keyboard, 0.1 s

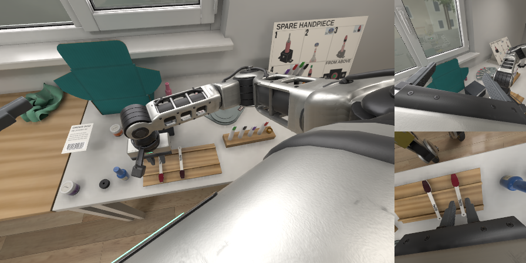R -131 474 204, 0 100 0, -98 0 -19, 23. L -315 144 182, 41 7 91, 83 38 -41, 110. Base. Head -33 56. Camera 524, 0 83 56, 100 0 0

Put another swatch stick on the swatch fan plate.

R> f8
